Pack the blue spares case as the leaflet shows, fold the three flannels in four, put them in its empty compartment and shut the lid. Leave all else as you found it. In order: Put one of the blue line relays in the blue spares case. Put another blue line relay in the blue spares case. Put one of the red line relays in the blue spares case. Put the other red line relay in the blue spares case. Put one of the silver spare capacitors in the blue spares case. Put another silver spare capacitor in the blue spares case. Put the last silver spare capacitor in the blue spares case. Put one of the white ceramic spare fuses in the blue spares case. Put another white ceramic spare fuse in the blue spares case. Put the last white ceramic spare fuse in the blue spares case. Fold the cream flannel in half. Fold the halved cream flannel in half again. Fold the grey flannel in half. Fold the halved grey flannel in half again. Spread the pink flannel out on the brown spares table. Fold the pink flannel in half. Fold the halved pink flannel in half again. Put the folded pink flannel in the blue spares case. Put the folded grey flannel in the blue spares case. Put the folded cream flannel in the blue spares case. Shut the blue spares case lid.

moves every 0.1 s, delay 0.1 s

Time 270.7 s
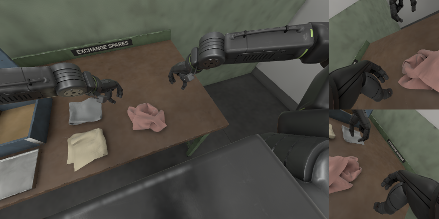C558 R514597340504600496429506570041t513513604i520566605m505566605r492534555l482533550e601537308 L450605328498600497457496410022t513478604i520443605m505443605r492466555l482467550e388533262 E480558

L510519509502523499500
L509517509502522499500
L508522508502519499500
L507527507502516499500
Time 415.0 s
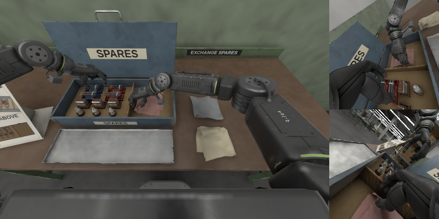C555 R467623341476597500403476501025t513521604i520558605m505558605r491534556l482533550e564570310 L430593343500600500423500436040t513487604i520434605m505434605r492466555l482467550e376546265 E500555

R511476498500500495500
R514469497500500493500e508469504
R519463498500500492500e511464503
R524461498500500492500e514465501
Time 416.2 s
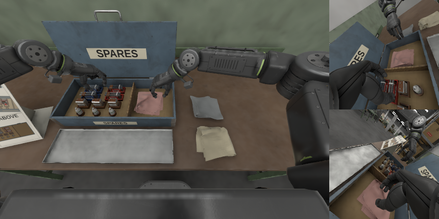C555 R497604340494600501400494500024t513521604i520558605m505558605r491534556l482533550e585550306 L430593343500600500423500436040t513487604i520434605m505434605r492466555l482467550e376546265 E500555

R551498497499500496500
R551498497
R551500496500500496500
R550503497
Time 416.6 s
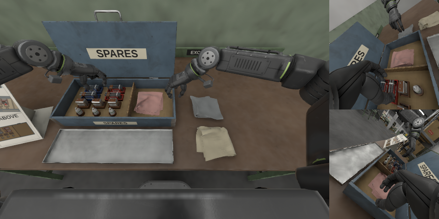C555 R514603339497600500400497501024t513521604i520558605m505558605r491534556l482533550e596550299 L430593343500600500423500436040t513487604i520434605m505434605r492466555l482467550e376546265 E500555

R547510497500500497500e525505480
R544518497e521506482
R538522497
R532523498
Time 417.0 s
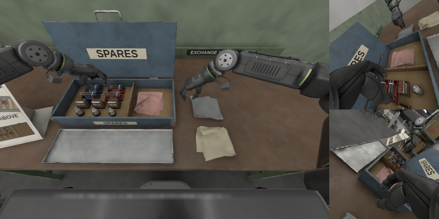C555 R529607338500600500400500501024t513521604i520558605m505558605r491534556l482533550e605551292 L430593343500600500423500436040t513487604i520434605m505434605r492466555l482467550e376546265 E500555

R524519498
R517514498
R510508498
hold
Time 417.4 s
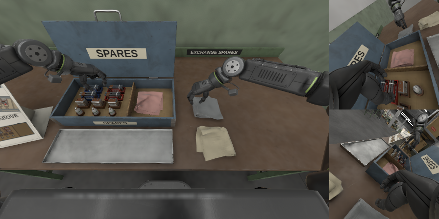C555 R537613338500600500400500501024t513521604i520558605m505558605r491534556l482533550e609554288 L430593343500600500423500436040t513487604i520434605m505434605r492466555l482467550e376546265 E500555

hold
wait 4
R499500500
hold
hold
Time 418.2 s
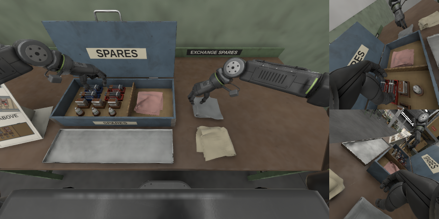C555 R537613338500600500400500501024t513521604i520558605m505558605r491534556l482533550e610554287 L430593343500600500423500436040t513487604i520434605m505434605r492466555l482467550e376546265 E500555

R500499499
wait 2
R501500499t500498500i500502500m500502500 L507499500500502500500t500495500i500505500m500505500
R501501499 L514498502500503500500
R501502499 L525497504500506500500m500505500
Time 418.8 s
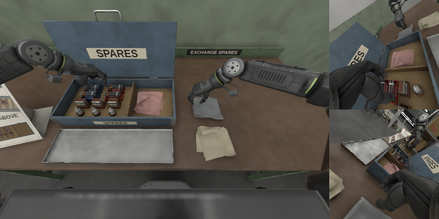C555 R537613338500600500400500501026t513520604i520559605m505559605r491534556l482533550e610554287 L431593344500600500422500437036t513485604i520436605m505436605r492466555l482467550e376546265 E500555

R502503499 L534496506500508500500t500497500i500501500m500501500
R502504500 L542496507500510500500t501486497i499507499m500506498r500500499l500500499
R502505500 L548495508500512500500t500499500i500501500m500501500r500501500l501500500e520492534
R502505500 L551495509500513500500t501488497i499507499m500507498r500500499l500500499e523493536
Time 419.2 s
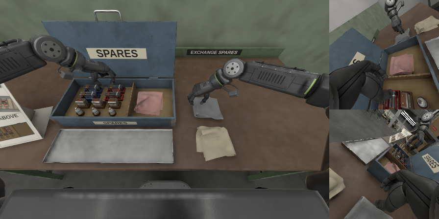C555 R538615338500600500400500501028t512519604i520560605m505560605r491534556l482533550e609555287 L444592346500600500416500446020t514475603i519443605m505442604r492466555l482467550e381544275 E500555

R502505499 L552495509501513500500t499506501i501498500m500498501r500500501l500500501e526493537
R502505499 L551495509501512500500t499505501i501498501e528495536
R501505499 L551496509501512499500e530496535
R501505499 L551497508500512499500e532498534
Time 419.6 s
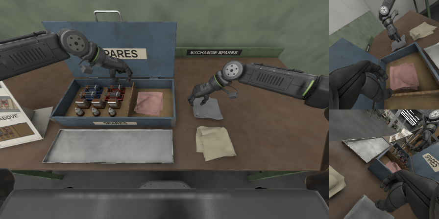C555 R538617338500600500400500501028t512519604i520560605m505560605r491534556l482533550e609555287 L458591349499600500410499457025t513479604i520441605m505441605r492466555l482467550e387542283 E500555

R501505499 L551499508500512500500e534499533
R501505499 L551501507500511500500e536501532
R502504499 L551504507501511500500e538501530
R501504499 L551506507501510499500
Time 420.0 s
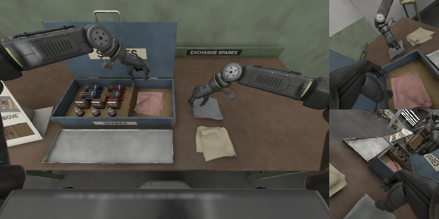C555 R538619338500600500400500501028t512519604i520560605m505560605r491534556l482533550e609556287 L475591352499600500405499470028t512481604i520440606m505440605r492466556l482467551e398542294 E500555

R501504499 L551506507501510499500
R501505499 L551506507500509499500
R501505499 L551507507500510500500
R501505499 L551506507500509500500e547509521
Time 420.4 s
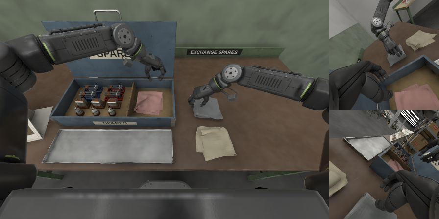C555 R539620338500600500400500501028t512519604i520560605m505560605r491534556l482533550e609557287 L492593355500600500402500481028t512481604i520440606m505440605r492466556l482467551e411542303 E500555

R501505499 L550507507501510500500e550507519
R501505499 L550506506501510499500
R501505499 L550508506501510499500
R500504499 L550509506501509499500
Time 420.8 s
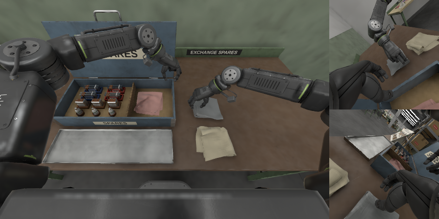C555 R539622338500600500400500501028t512519604i520560605m505560605r491534556l482533550e609558287 L511595358500600499400500493028t512481604i520440606m505440605r492466556l482467551e431546311 E500555

R500504500 L548513505501508500500
R499505499 L545520503
R499505499 L542526501
R499505499 L539532500
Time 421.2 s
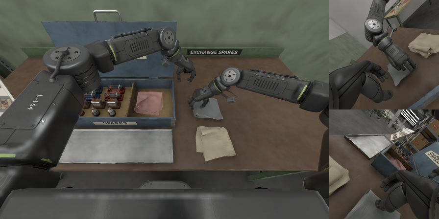C555 R539624338500600500400500501028t512519604i520560605m505560605r491534556l482533550e609559287 L524600360500600500400500501028t512481604i520440606m505440605r492466556l482467551e444550313 E500555

R499505499 L535535499
R499505499 L528540498
R499505499 L520543498
R499504499 L511542499
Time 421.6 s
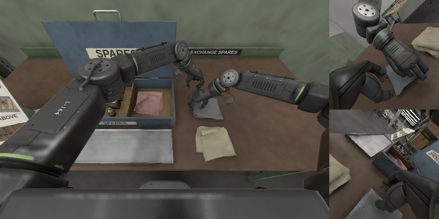C555 R539626338500600500400500501028t512519604i520560605m505560605r491534556l482533550e608560287 L537614360500600500400500501028t512481604i520440606m505440605r492466556l482467551e461560311 E500555

R499503499 L505538499
R499502499 L500530499
L499523498
R499501499 L498513498
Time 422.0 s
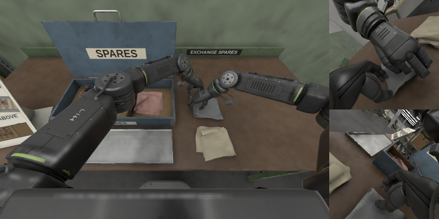C555 R539627338500600500400500501028t512519604i520560605m505560605r491534556l482533550e608560287 L538625360500600500400500500028t512481604i520440606m505440605r492466556l482467551e466566309 E500555

hold
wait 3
L499499498
R498499498 L498499498
hold
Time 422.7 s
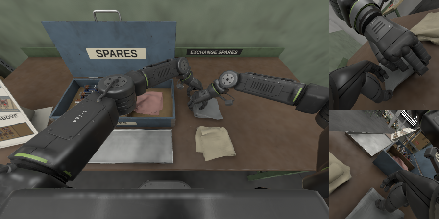C555 R539627338500600500400500501028t512519604i520560605m505560605r491534556l482533550e608561287 L538627360500600500400500500028t512481604i520440606m505440605r492466556l482467551e467568308 E500555

L497499498
hold
hold
hold
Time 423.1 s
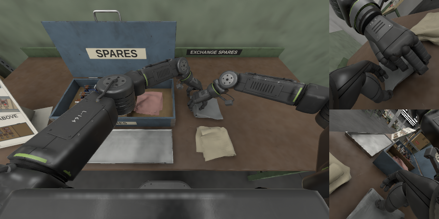C555 R539627338500600500400500501028t512519604i520560605m505560605r491534556l482533550e608560287 L538627360500600500400500500028t512481604i520440606m505440605r492466556l482467551e466568308 E500555

R499501499 L499500498
R499503499 L499502498
R498506498 L498506497
R498508498 L498508497
R497509498 L498509497
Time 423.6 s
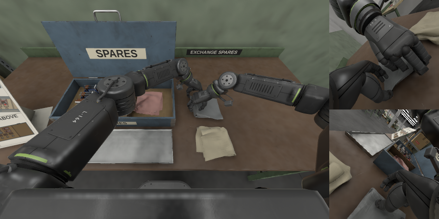C555 R539629338500600500400500501028t512519604i520560605m505560605r491534556l482533550e608561288 L538629360500600500400500500028t512481604i520440606m505440605r492466556l482467551e466569308 E500555

R498509498 L498509497
R498508498 L499508497
R498506498 L498506498
hold
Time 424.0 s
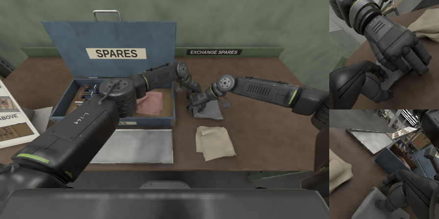C555 R538632338500600500400500501028t512519604i520560605m505560605r491534556l482533550e607563288 L538632359500600500400500500028t512481604i520440606m505440605r492466556l482467551e467571307 E500555

hold
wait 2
R499500499 L499499498
R499501499 L499500498
R499502499 L499501498
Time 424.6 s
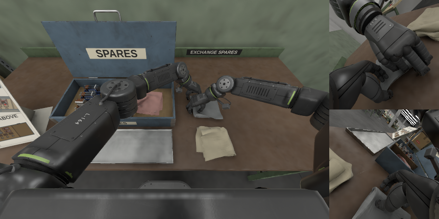C555 R538633338500600500400500501028t512519604i520560605m505560605r491534556l482533550e607563288 L537633359500600500400500500028t512481604i520440606m505440605r492466556l482467551e467571307 E500555

R499502499 L499502498
R500503499 L499503498
R500503499 L499503498
R499503499 L499503498
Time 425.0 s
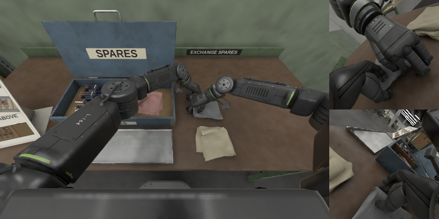C555 R538634338500600500400500501028t512519604i520560605m505560605r491534556l482533550e607564288 L538633359500600500400500500028t512481604i520440606m505440605r492466556l482467551e468571307 E500555

R499502499
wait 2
R499502499 L498502498i499499499
hold
Lm500499501
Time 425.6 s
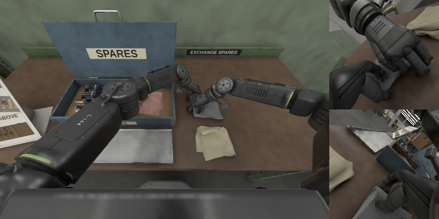C555 R538634338500600500400500501028t512519604i520560605m505560605r491534556l482533550e607564289 L538634359500600500400500500027t512481604i520441605m505441605r492466556l482467551e468572307 E500555

hold
Li500499501
Rt501500500 Lm501499501
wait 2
Rt501504500i500496500m500495500 Lt500495500i500504500m500504500
Rt500504500 Lm500505500
Ri500496500m500495500 Li500504500
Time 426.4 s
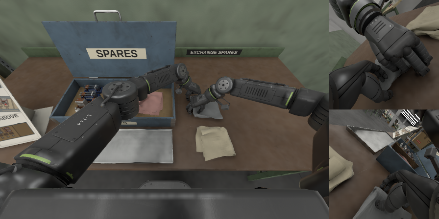C555 R538634338500600500400500501028t512519604i520559605m505559605r491534556l482533550e607564289 L538634360500600500400500500027t512480604i520441605m506441605r492466556l482467551e468572307 E500555

Rt500504500i500496500m500495500 Lt500496500i500504500m500504500
Rt500504500i500496500m500495500 Lt500496500i500504500m500504500
Ri500496500m500495500 Lt500496500i500504500m500504500
Rt501505500i500495500m500494500 Lt500495500i500505500m500505500
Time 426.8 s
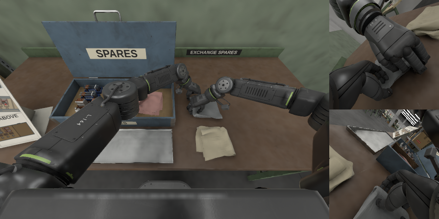C555 R538634338500600500400500501018t512522604i520553605m505552606r491534556l482533550e606564289 L538634360500600500400500500018t513476605i520446605m506446605r492466556l482467551e468572307 E500555

Ri500495500m500495500 Lt500494500i500505500m500505500
Rt501505500i500494500m500494500 Lt500497500i500506500m500505500
Rt501501500i500493500m500494500 L498502499i500507500m500501500
Ri499493499m500493499 Li500508499
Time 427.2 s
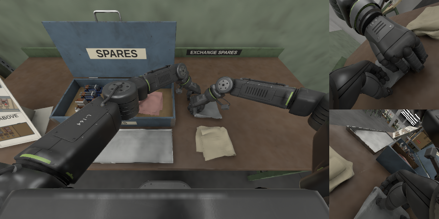C555 R538634338500600500400500501014t512523605i521551606m505547606r491534556l482533550e607564289 L538634360500600500400500500016t513477606i520448606m506448606r492466556l482467551e468572307 E500555

Ri499492499m500492499 L498502499t500494498i499506499m500502499
Ri499492498 Lt501480494i498509496m499508497r500500499l500500499
Lt503468486i496515493m499514493r500500497l500500498
Rt501511497i499495498m499494496 Lt504462480i495520490m499517491l501500498
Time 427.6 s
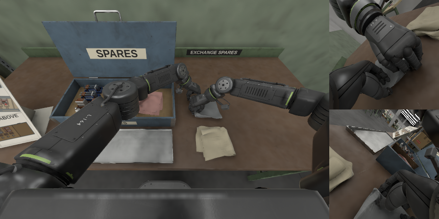C555 R538634338500600500400500501009t512521605i520544606m505542607r491534556l482533550e607564289 L538634360500600500400500500010t514474605i521452606m505451605r492466555l482467550e469572307 E500555

Rt503525492i497490496m498488493r500500498l500500498 L499501499t503471483i496516492l501500498
Rt505537484i495485492m498483488 Lm499511494r500500498l501500498
Rt506536482i494484491m497482487r500500497l501500498 Lt504477486i495517492r500500498
R500502499t506535482i494485492l501501498 L499500498t503489494i496509496m500502500r500500498l500500498
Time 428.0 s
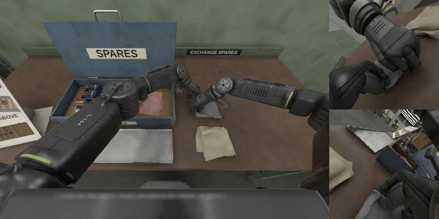C555 R538634338500600500400500501001t511526604i520539605m506540606r491534554l482533548e607564288 L538634359500600500400500500000t514450595i520462602m504465598r492466552l483467548e469572307 E500555

Rm497481487r500500498 L499500498i496510496r500500498l500500498
Rt506535482i495484491r500500498l500500498 L498501498t503488493i497510495m500501501r500500498
Ri494484491r500500498l500500498 Lt503488492i496511495m500502500r499500498l500500498
Rr500500498 L499502499i496512494m500503499r499499498
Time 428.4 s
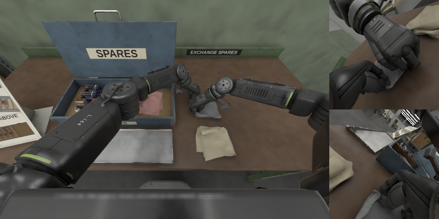C555 R538634338500600500400500501000t511527604i519539604m505541606r492534551l482533546e607564289 L538635359500600500400500500000t513449596i519462603m504466598r492466549l482467545e469572307 E500555

Rr500500498l500501498 Lt503487491l500499498
Rr500501498
R500503499r500501498 Lr500499499
Rl500501499 Ll500499499
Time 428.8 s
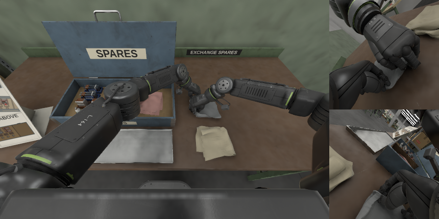C555 R538634338500600500400500501000t511527604i520539604m505541606r492534548l482534544e607564289 L538635360500600500400500500000t512449596i519462603m504467598r491465548l482466543e469572307 E500555

Rr500501499 Lr500499499
Rr500501499
hold
R500502499r500501499 L498502499
hold
hold
hold
R500503499
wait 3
R500500499 L499499499
R500498499 L499497499
R500494499 L499492500
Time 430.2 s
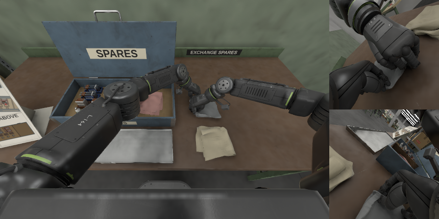C555 R538634338500600500400500501000t511527604i520539604m505541606r492536547l482535543e607564289 L538635359500600500400500500000t512449596i519462603m504467598r491464547l482465543e469572307 E500555

R500489499 L499488499
R501485499 L500484498
R501482498 L500482497
R501482498 L500481498
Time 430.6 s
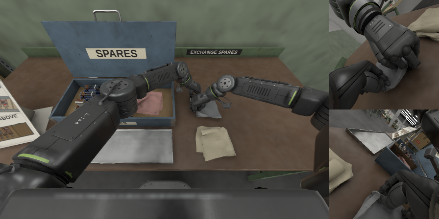C555 R538631338500600500400500501000t511527604i520539604m505541606r492536547l482535543e607563288 L538631359500600500400500500000t513449596i519462603m504467598r491464547l482465543e467571307 E500555

R501482499 L500481499t504487491i496512493
R500482499 L500481499
R500484499 L500484498
R500489499 L499489498i496511494
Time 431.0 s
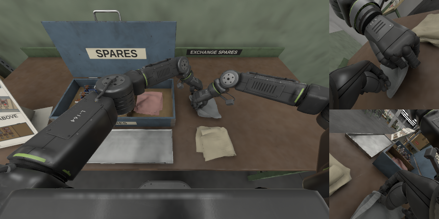C555 R539625338500600500400500501000t511527604i520538604m505541606r492536547l482535543e609560286 L538624359500600500400500500000t513448596i519463603m504467598r491464547l482465543e465567309 E500555

hold
hold
Lt503491495i497509496m500501500r500499499l500499499
Lt502495498i498507496m500499501
L498499497t500506503i500499498m500491503r500500501l500500501
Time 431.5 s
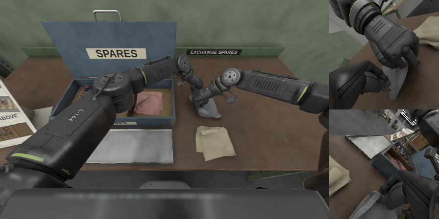C555 R539623338500600500400500501000t511527604i520538604m505541606r492536547l482535543e609560286 L538623359500600500400500500000t513448596i519462603m504467598r491464547l482465542e465567309 E500555

L498500497t499524508i502484501m499479505r500501503l500501504
L497500496t498533509i502478502m500475506r500503507l501502505
L496501496t497532508i502482501m500478505r500502507
L496501495i501488500l500501502
